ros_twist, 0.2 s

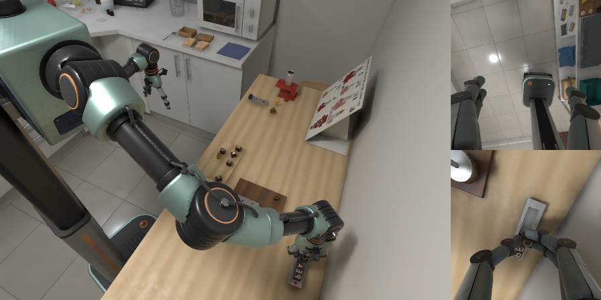R 291 -711 975, 1 -5 -100, 64 -76 5, 10, tips 0 -15 145, 12 7 144, -12 18 147. L 474 185 989, 0 0 -100, 0 -100 0, 126, tips 0 75 145, 12 -74 147, -12 -74 147. Base. Camera -91 -688 1789, 51 40 -76, 65 -76 3

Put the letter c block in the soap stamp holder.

right_twist: {linear: {x: 0.001, y: -0.004, z: -0.005}, angular: {x: 0.02, y: 0.00, z: 0.05}}
right_gripper: {position: 0.000}
right_thumb: {thumb_x: 0.000, thumb_y: 0.000, thumb_z: 0.000}
right_index: {index_x: 0.000, index_y: 0.000, index_z: 0.000}
right_middle: {middle_x: 0.000, middle_y: 0.000, middle_z: 0.000}
left_twist: {linear: {x: 0.000, y: 0.000, z: 0.000}, angular: {x: 0.00, y: 0.00, z: 0.00}}
left_gripper: {position: 0.126}
left_thumb: {thumb_x: 0.000, thumb_y: 0.000, thumb_z: 0.000}
left_index: {index_x: 0.000, index_y: 0.000, index_z: 0.000}
left_middle: {middle_x: 0.000, middle_y: 0.000, middle_z: 0.000}
cmd_vel: {linear: {x: 0.000, y: 0.000}, angular: {z: 0.00}}
